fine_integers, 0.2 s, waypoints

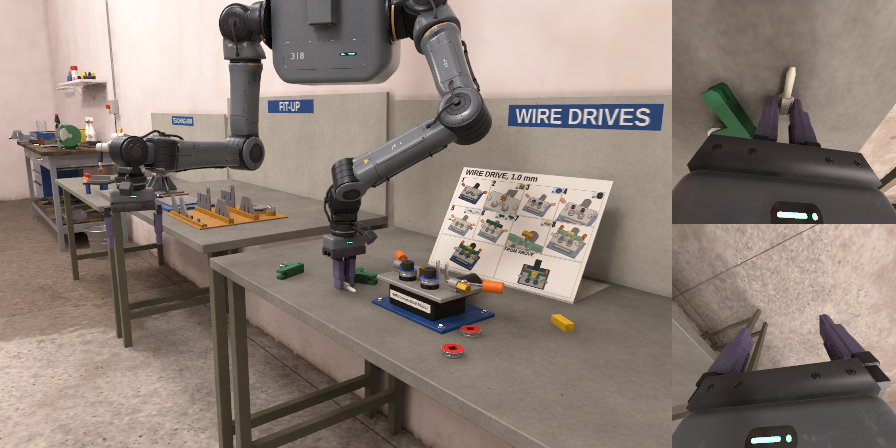R 407 -367 137, 4 1 -100, 65 -76 2, 94. L 223 87 16, 0 -1 -100, 75 -66 1, 19. Base. Camera 1463 452 442, -93 -29 -21, -29 96 -1
40712,-36658,13707,29393,10947,602,9400,22322,8673,1588,28573,12880,4,1907,0,0,0

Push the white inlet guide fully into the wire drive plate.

40677,-36698,13668,29392,10947,603,9400,22309,9045,2587,28605,12881,80,0,6,-29,1
